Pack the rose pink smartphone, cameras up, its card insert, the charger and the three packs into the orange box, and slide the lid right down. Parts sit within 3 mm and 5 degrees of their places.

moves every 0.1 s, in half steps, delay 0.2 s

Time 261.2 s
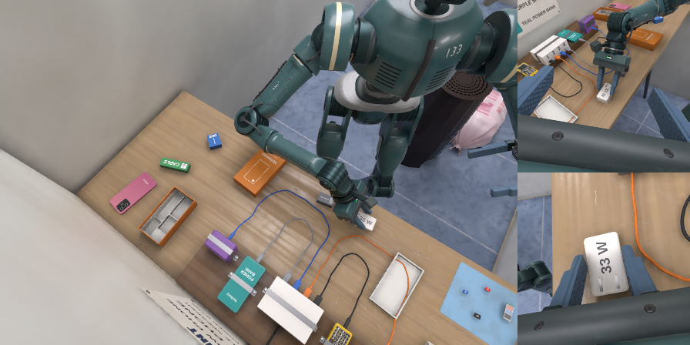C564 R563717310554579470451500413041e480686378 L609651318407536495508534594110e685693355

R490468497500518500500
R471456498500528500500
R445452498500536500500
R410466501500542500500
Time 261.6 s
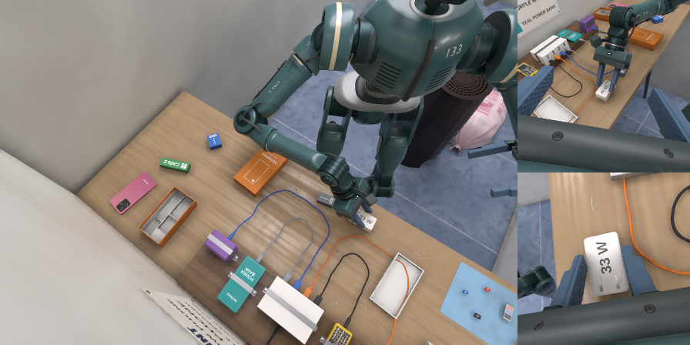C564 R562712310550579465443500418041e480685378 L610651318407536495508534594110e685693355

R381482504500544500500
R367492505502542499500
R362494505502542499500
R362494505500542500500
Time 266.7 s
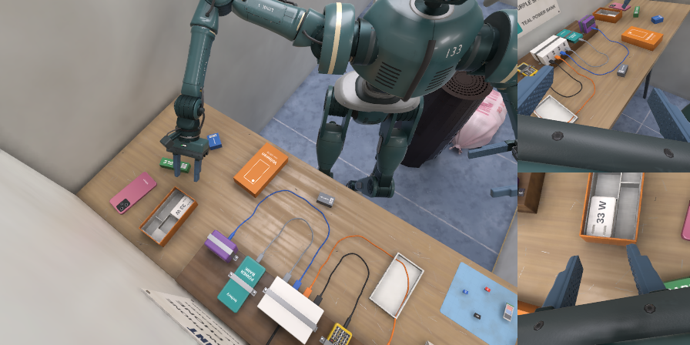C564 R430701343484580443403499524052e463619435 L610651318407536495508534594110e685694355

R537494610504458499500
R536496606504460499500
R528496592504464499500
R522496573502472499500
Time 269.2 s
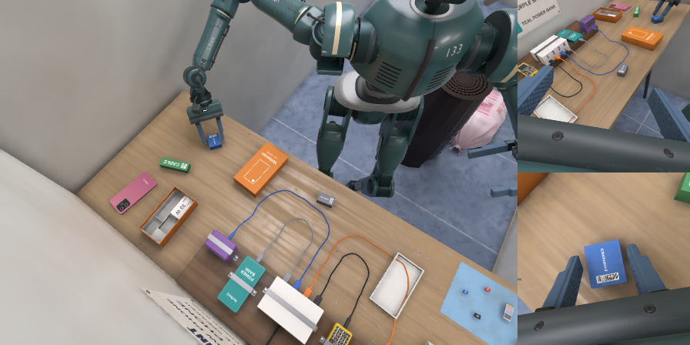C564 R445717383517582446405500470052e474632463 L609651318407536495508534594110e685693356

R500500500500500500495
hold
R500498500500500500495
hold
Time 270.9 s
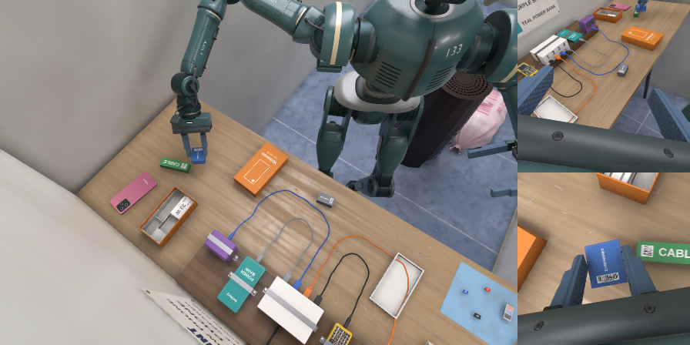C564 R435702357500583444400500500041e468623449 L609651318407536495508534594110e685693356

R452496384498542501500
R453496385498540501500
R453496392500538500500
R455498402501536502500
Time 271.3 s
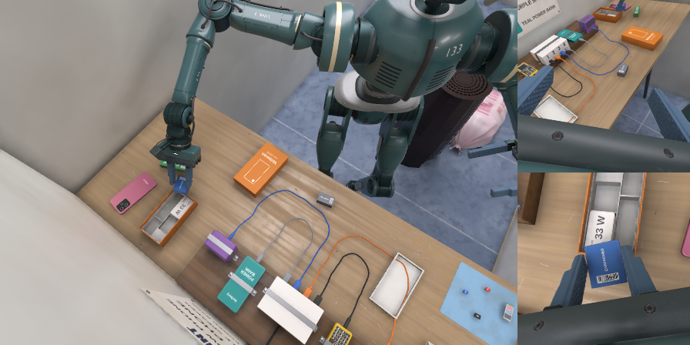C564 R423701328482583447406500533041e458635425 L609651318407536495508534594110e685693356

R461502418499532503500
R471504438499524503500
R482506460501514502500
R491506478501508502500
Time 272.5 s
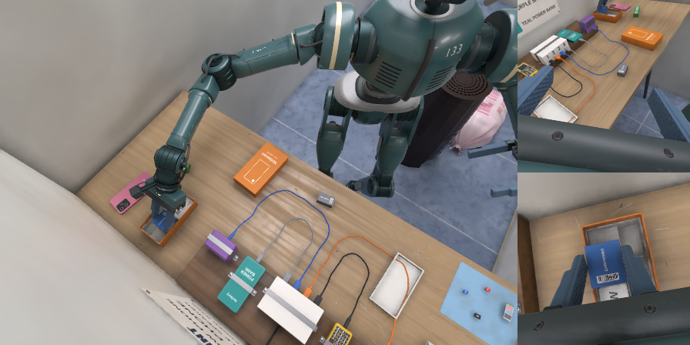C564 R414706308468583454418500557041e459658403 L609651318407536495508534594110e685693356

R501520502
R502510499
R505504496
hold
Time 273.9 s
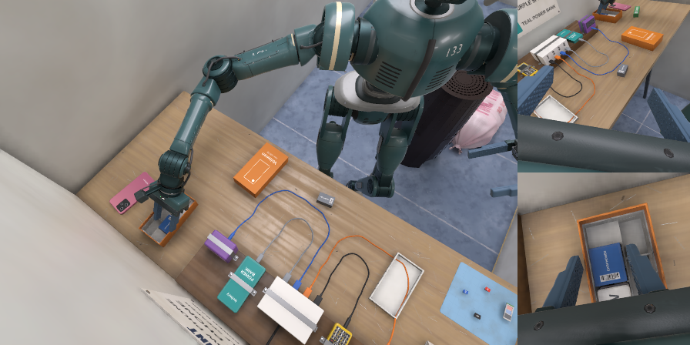C564 R414711307468583454418500557052e459660403 L609651318407536495508534594110e685693356

R498464522500526500500
R499466537500534500500
R499476558500544500500
R500488577500552500500
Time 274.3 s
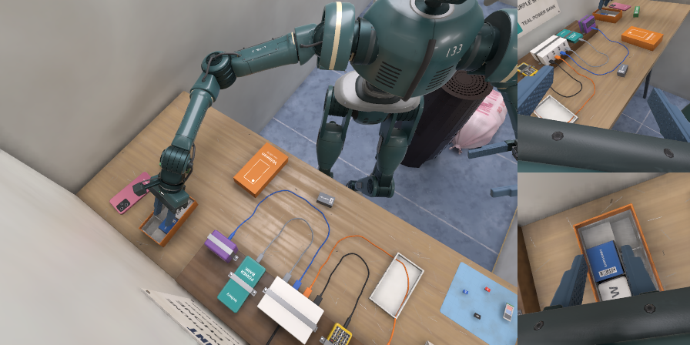C564 R414705311461582459427500569041e458658404 L609651318407536495508534594110e685693356

R501494590500556500500
R503494594500556500500
R504494593502556499500
R504494593502558499500
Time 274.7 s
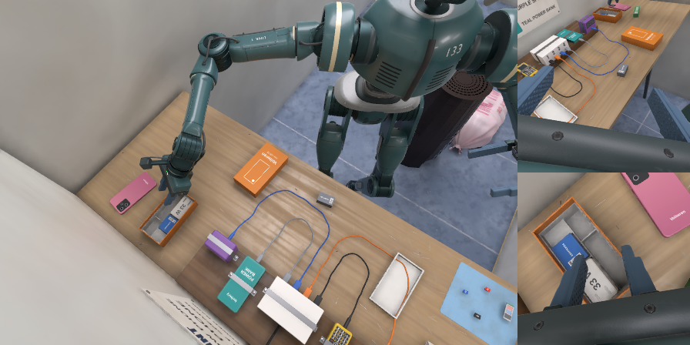C564 R414702328447582477460500592041e457650413 L609651318407536495508534594110e685693356

R506494590500556500500
R506496586500552500500
R505496571502542499500
R503498557502534499500
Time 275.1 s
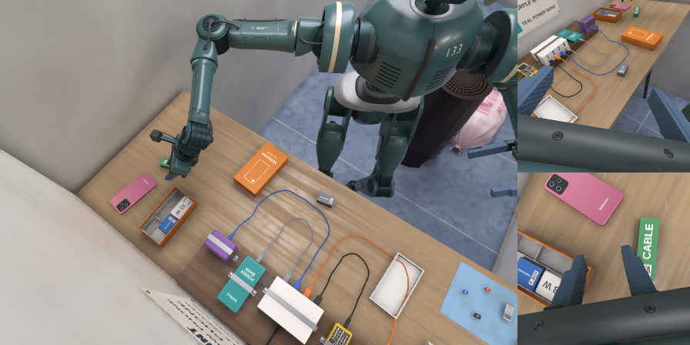C564 R416700348441581500500501600041e457641420 L609651318407536495508534594110e685693356

R502500538502524499500
R502500523502514499500
R502500510500508500500
Re500508504
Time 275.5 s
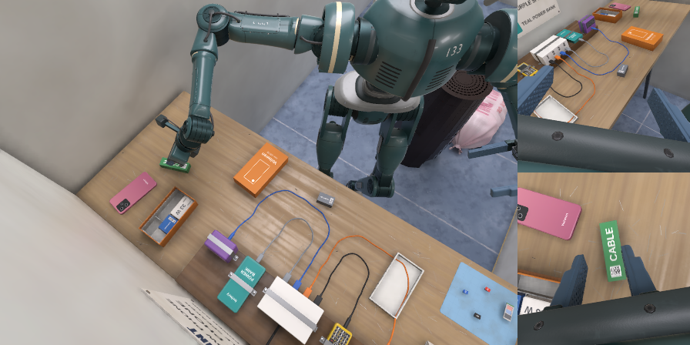C564 R417699359443581513523500597041e457636423 L609651318407536495508534594110e685693356

R500500500
hold
hold
R496512501
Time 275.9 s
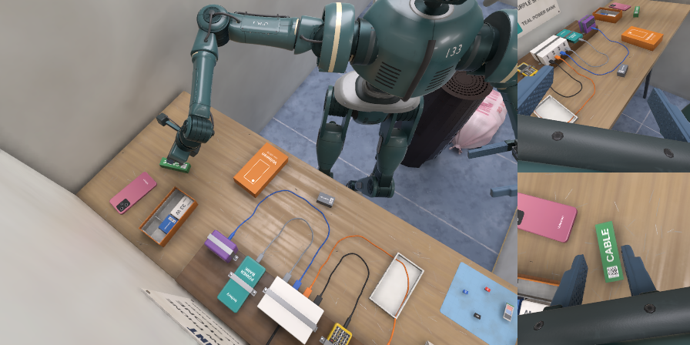C564 R417699360443581515525500597041e457637424 L609651318407536495508534594110e685693355

R491526504
R484542504
R481552505
R481554505
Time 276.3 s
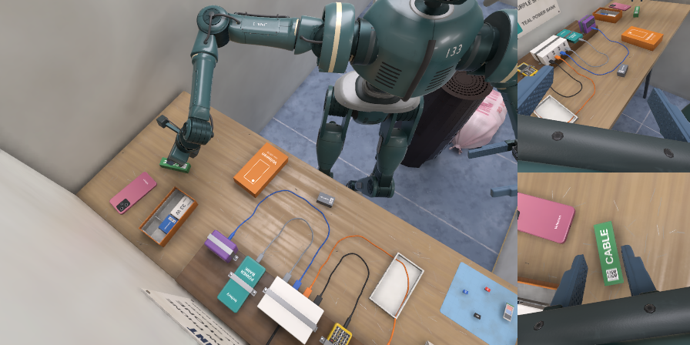C564 R415703360443581515525500597041e457637424 L609651318407536495508534594110e685693355

R485548506
R488534503500500500500
R493522503
R498510501
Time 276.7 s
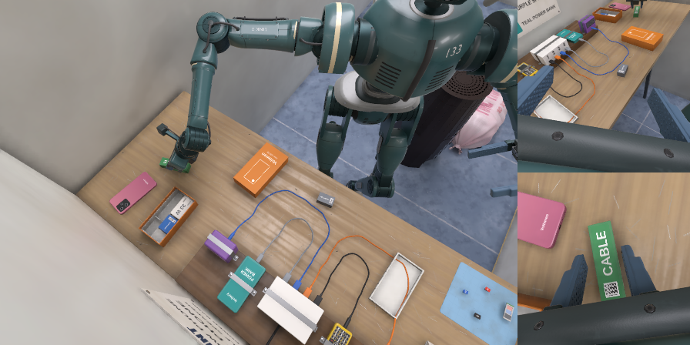C564 R411714361443581515525500597041e457641421 L609651318407536495508534594110e685693355

R500502500
hold
hold
R500500500500500500495
hold
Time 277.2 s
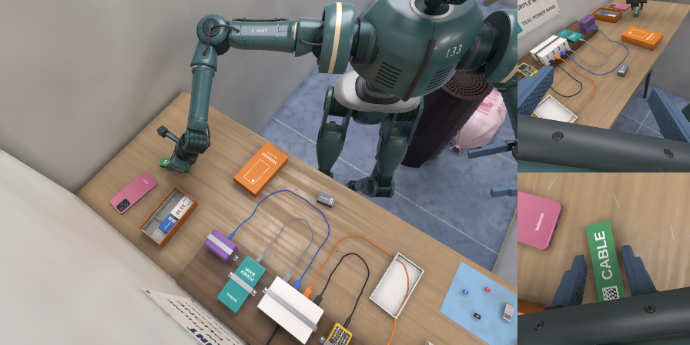C564 R411716362443581515525500597041e457642421 L609651318407536495508534594110e685693355

R500500500500500500495
hold
R500500500500500500495
hold
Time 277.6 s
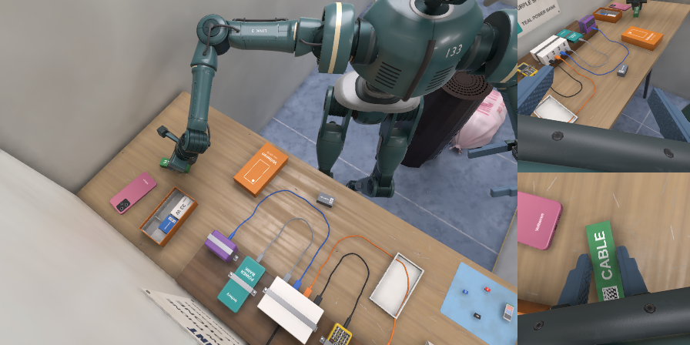C564 R411716362443581515525500597031e457642421 L609651318407536495508534594110e685693355

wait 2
R499492498500496500495
R500476496500490500500
R502464488500480500500
R503458480500470500500
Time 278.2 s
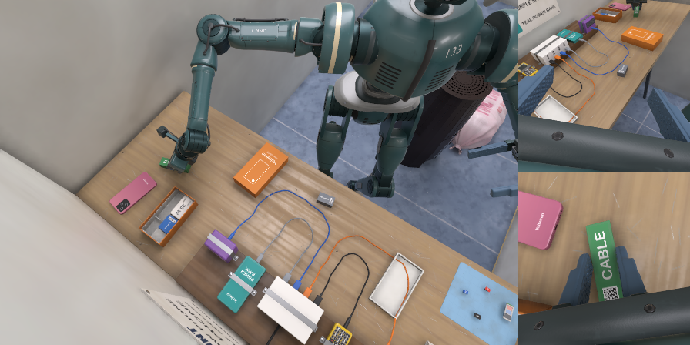C564 R411715361443581514523500597029e457640422 L609651318407536495508534594110e685693355

R504460466500460500500
R504466455500452500500
R507474448498446501500
R510480442498442501500
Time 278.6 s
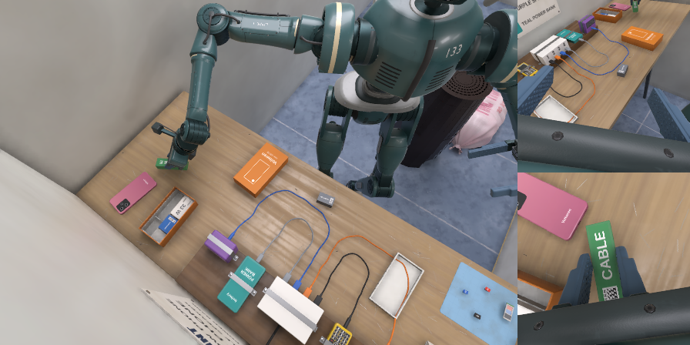C564 R411707357441581502502500600029e457636425 L609651318407536495508534594110e685693355

R510486442500442500500
R511490442500442500500
R511494442498444501500
R511496446498446501500
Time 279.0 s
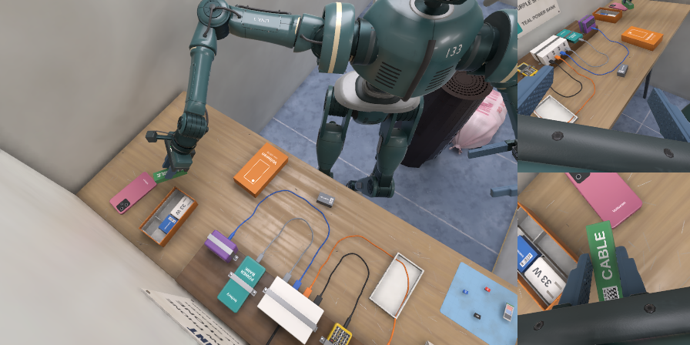C564 R413702345446581477461499592029e458633426 L609651318407536495508534594110e685693355

R511500453498454501500
R509502462498462501500
R506504472500470500500
R504504483500480500500
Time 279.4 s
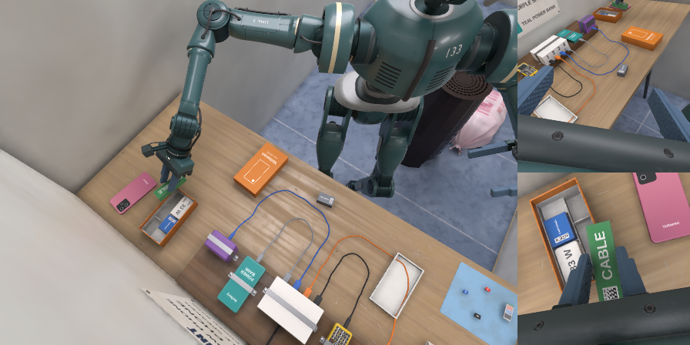C564 R416702332461581456426500567029e457636424 L609651318407536495508534594110e685693355

R503504490500490500500
hold
R502500499
hold
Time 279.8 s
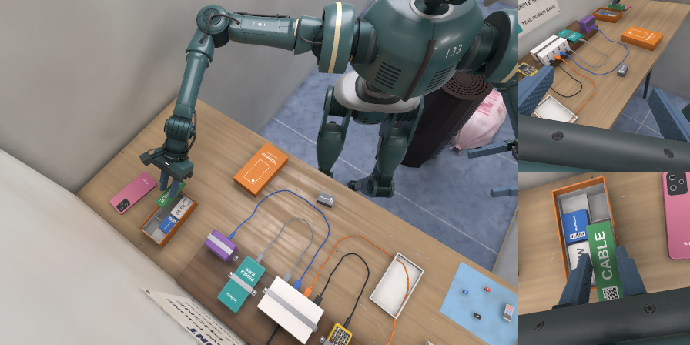C564 R416703328467581452418500557029e457637423 L609651318407536495508534594110e685693355

hold
R491504488
R483510474
R482520471
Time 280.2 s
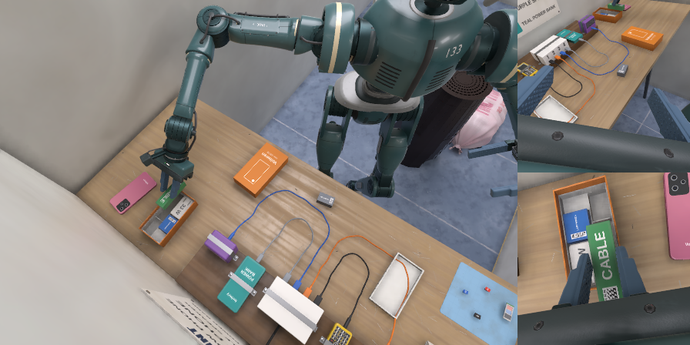C564 R416703328467581452418500557029e457637423 L609651318407536495508534594110e685693355

R484528476
R490528487
R497524497
R500516504
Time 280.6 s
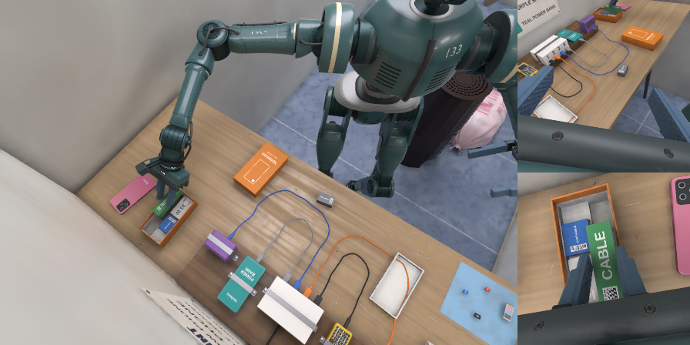C564 R413707323467581452418500557029e456645418 L609651318407536495508534594110e685693355

R500506506
R500500506
hold
hold
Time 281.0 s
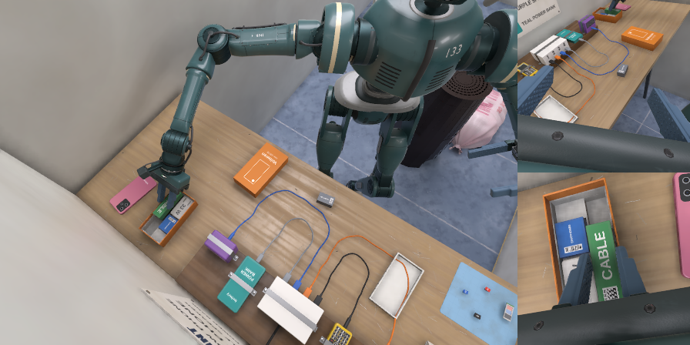C564 R412711323467581452418500557029e456646417 L609651318407536495508534594110e685693355

hold
R500500500500500500511
hold
hold
hold
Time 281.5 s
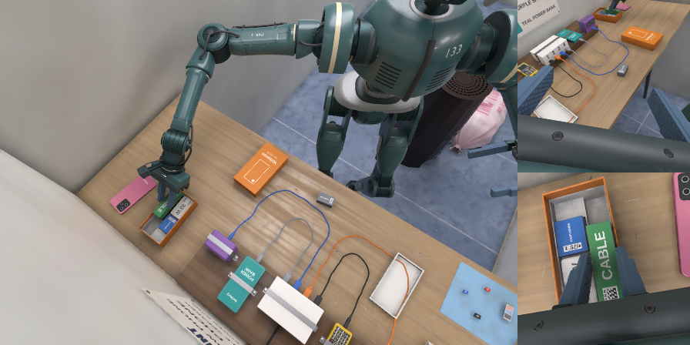C564 R412711323467581452418500557031e456646418 L609651318407536495508534594110e685693355

hold
hold
R502486499500492500500
R508474499500482500500
R523466499501472502500
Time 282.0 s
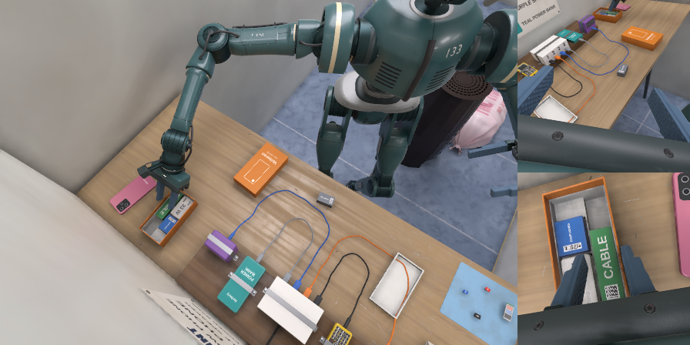C564 R413710323468581451416500555040e456645418 L609651318407536495508534594110e685693355

R547464499501464502500
R584474501500456500500
R618488505502450499500
R631496506502448499500
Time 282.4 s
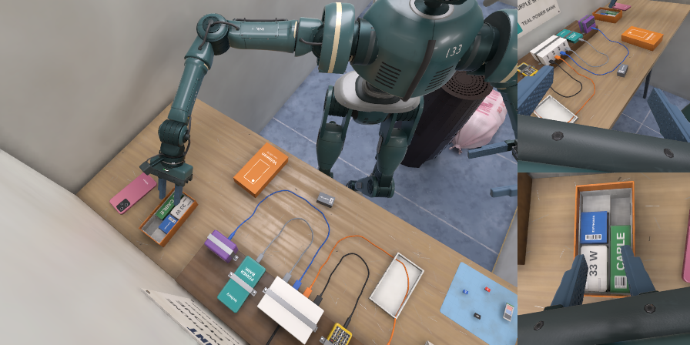C564 R424703323481581444405499531040e457639422 L609651318407536495508534594110e685693355

R638496506502448499500
R638496506502448499500
R637496508500448500500
R639498510500448500500
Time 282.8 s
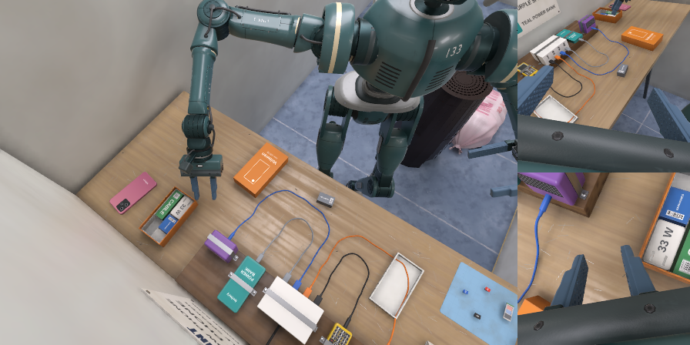C564 R449702324501582442400499497040e458633426 L609651318407536495508534594110e685693355

R637496510502448499500
R637496508502448499500
R637496508502448499500
R636496511502448499500
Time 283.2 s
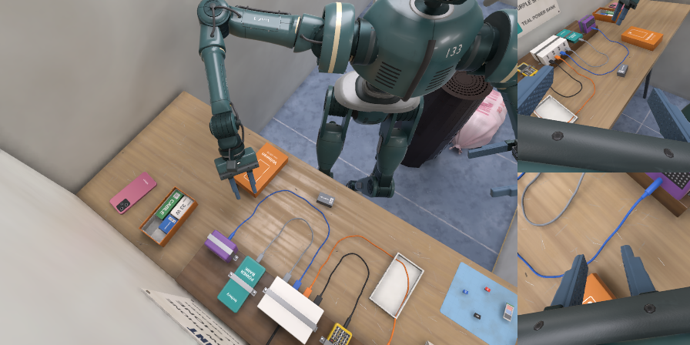C564 R479701326522582448409498458040e458633426 L609651318407536495508534594110e685693355

R634494512502448499500
R629494511502450499500
R620496511500454500500e505570436
R601496510500460500500e508554439
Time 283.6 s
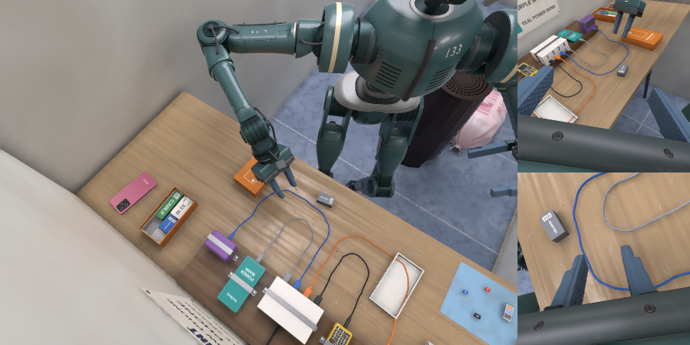C564 R509700328541583462432499427040e456644418 L609651318407536495508534594110e685693355

R581496509500468500500e514550443
R554498507502478499500e512536459
R534500504501488497500
R515500500499494498500
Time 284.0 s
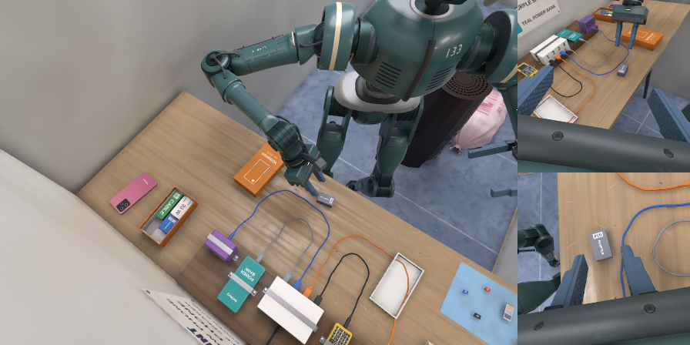C564 R531699329550583476456500410040e459659403 L609651318407536495508534594110e685693355

R504500500500498500500
hold
hold
R504514499
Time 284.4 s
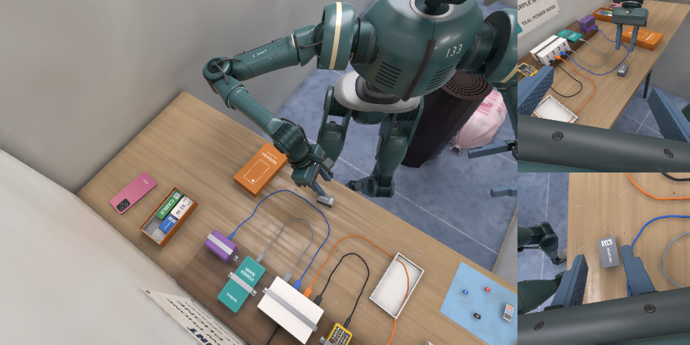C564 R533699330551583477459500409040e459660401 L609651318407536495508534594110e685693356

R507530495
R510544494
R514556492
R514556492
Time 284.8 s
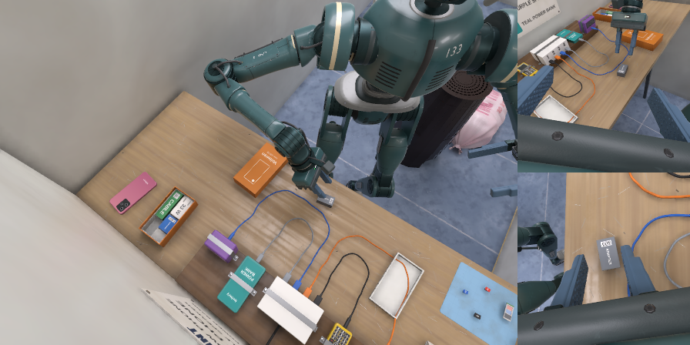C564 R534703329551583477459500409040e460662401 L609651318407536495508534594110e685693356

R512550493
R509538494
R506522498
R504510499
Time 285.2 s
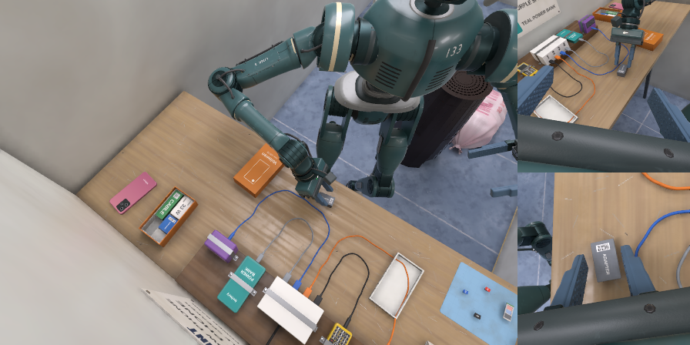C564 R537716327551583477459500409040e462668398 L609651318407536495508534594110e685693355

hold
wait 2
R498500501500500500495
hold
R500500500
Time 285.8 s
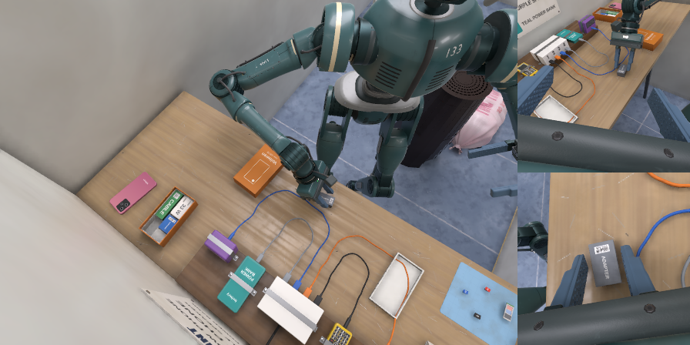C564 R537717327551583477459500409040e463669398 L609651318407536495508534594110e685693355

R500500500500502500495
hold
R500500500500500500495
hold
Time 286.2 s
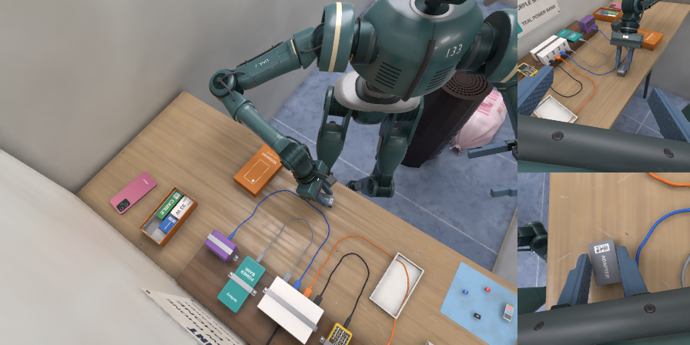C564 R537717327550583477458500409030e462669398 L609651318407536495508534594110e685693355

R500500500500500500495
R500492500500504500500
R497478499500512500500
R485464495500522500500
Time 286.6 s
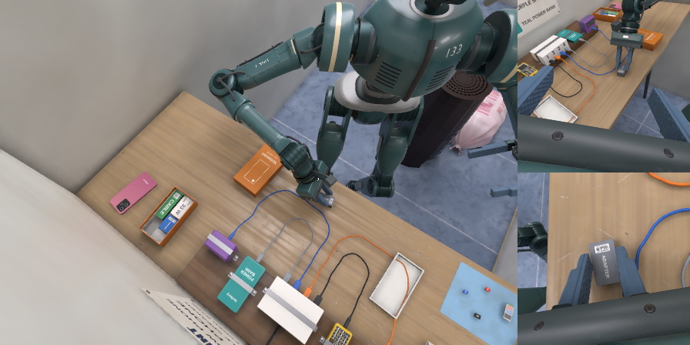C564 R537717327550583477458500409029e463669398 L609651318407536495508534594110e685693355

R469454493500530500500
R440458489500538500500
R405474484500544500500
R380486481502546499500
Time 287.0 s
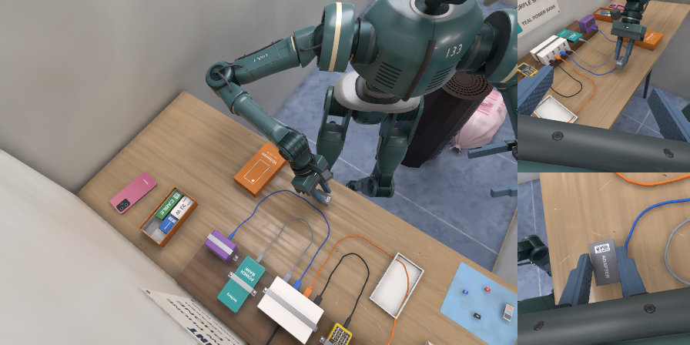C564 R532709326545583467441500419029e461665401 L609651318407536495508534594110e685693355

R370492480502546499500
R368494481500546500500
R368494481498546501500
R366492482500546500500
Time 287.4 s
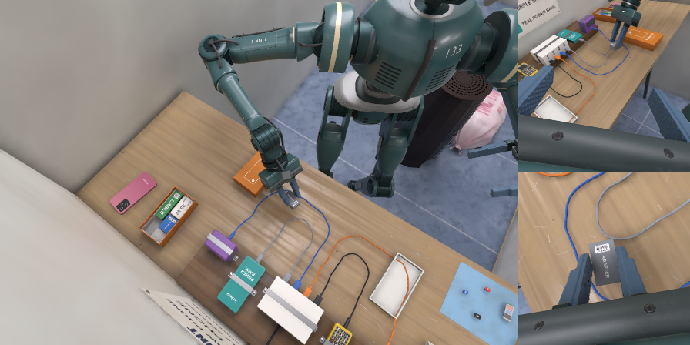C564 R502705322529583453415501448029e456648416 L609651318407536495508534594110e685693356

R366492482501544502500
R368494481501544502500
R369494483500546500500
R365494485500546500500
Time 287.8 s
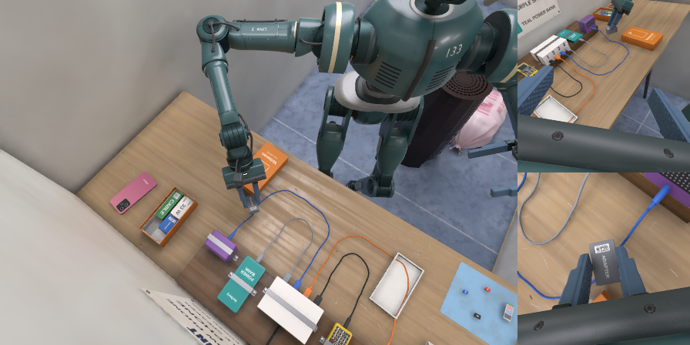C564 R476704319514583446403500475029e457642420 L609651318407536495508534594110e685693356

R367494486501546502500
R367494486501546502500
R367494486501544502500
R369496485501544502500
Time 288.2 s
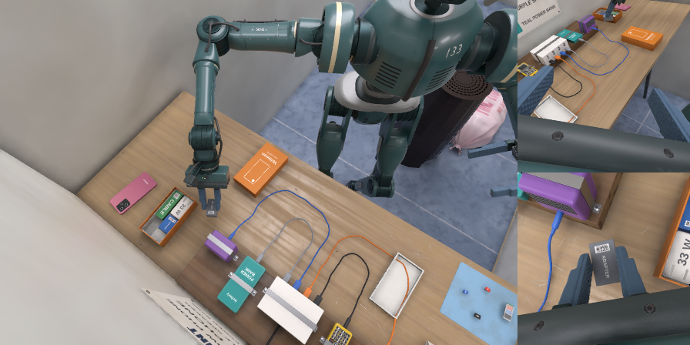C564 R443702315492583445401500515029e456643419 L609651318407536495508534594110e685693356

R374498485499544503500
R390502488499538503500e504540451
R408504491500532500500e507530452
R433506494501524502500
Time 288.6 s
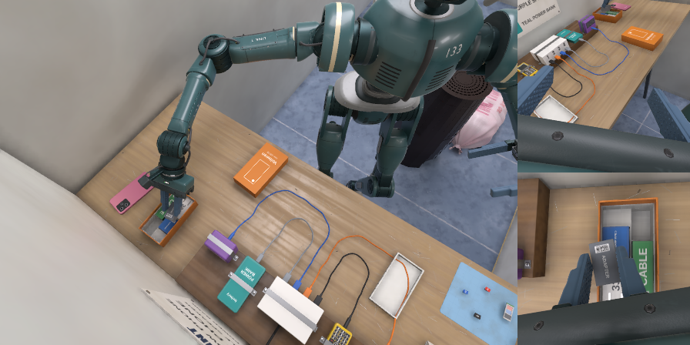C564 R418701313477583449409500542029e457651413 L609651318407536495508534594110e685693356

R459508495501516502500
R479506495501508502500
hold
hold
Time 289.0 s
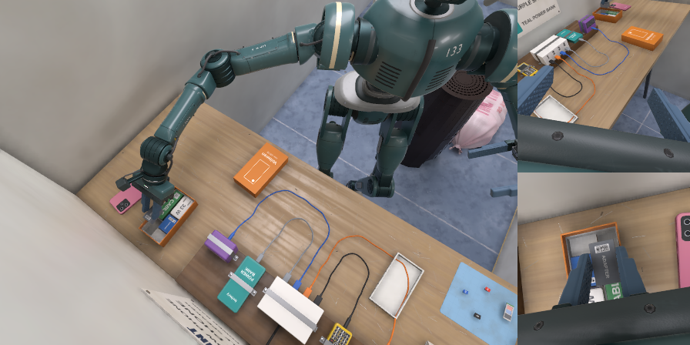C564 R405703312469583454418500557029e458656403 L609651318407536495508534594110e685693356

hold
hold
R494506490
R487514479
R488524475
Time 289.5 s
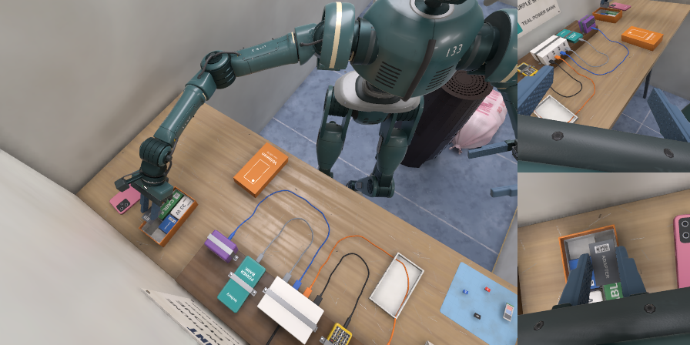C564 R405703312468583454418500557029e458656403 L609651318407536495508534594110e685693356

R491530482
R494528491
R497524497
R497514499
